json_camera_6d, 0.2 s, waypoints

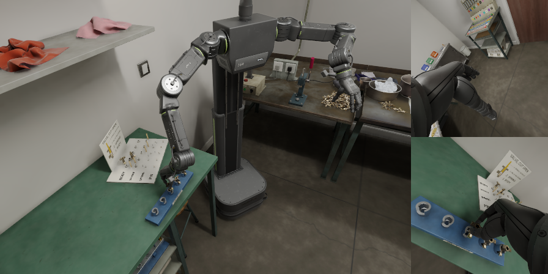R -165 210 1006, 4 82 57, -84 -28 47, 3, tips 13 28 105, 13 50 106, 5 37 57, -8 35 51, -18 34 46. L 611 -142 1000, 6 77 64, -44 -55 71, 81, tips 13 10 103, 18 -89 104, 3 -90 105, -11 -90 102, -24 -88 86. Base. Camera 880, -6 -77 -64
{"right": {"position": [-0.165, 0.210, 1.006], "rotation": [-0.543, 0.494, -0.679, -0.839, -0.279, 0.467], "gripper": 0.003, "thumb": [0.013, 0.028, 0.105], "index": [0.013, 0.050, 0.106], "middle": [0.005, 0.037, 0.057], "ring": [-0.008, 0.035, 0.051], "little": [-0.018, 0.034, 0.046]}, "left": {"position": [0.611, -0.142, 1.000], "rotation": [-0.898, 0.321, -0.301, -0.435, -0.554, 0.710], "gripper": 0.081, "thumb": [0.013, 0.010, 0.103], "index": [0.018, -0.089, 0.104], "middle": [0.003, -0.090, 0.105], "ring": [-0.011, -0.090, 0.102], "little": [-0.024, -0.088, 0.086]}, "base": [0.000, 0.000, 0.000]}

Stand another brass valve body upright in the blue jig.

{"right": {"position": [-0.164, 0.223, 1.018], "rotation": [-0.543, 0.493, -0.680, -0.839, -0.279, 0.467], "gripper": 0.000, "thumb": [0.014, 0.033, 0.104], "index": [0.014, 0.045, 0.104], "middle": [0.005, 0.037, 0.058], "ring": [-0.008, 0.034, 0.051], "little": [-0.017, 0.033, 0.046]}, "left": {"position": [0.611, -0.142, 1.000], "rotation": [-0.898, 0.320, -0.301, -0.435, -0.553, 0.710], "gripper": 0.081, "thumb": [0.013, 0.010, 0.103], "index": [0.018, -0.089, 0.104], "middle": [0.003, -0.090, 0.105], "ring": [-0.011, -0.090, 0.102], "little": [-0.024, -0.088, 0.086]}, "base": [0.000, 0.000, 0.000]}
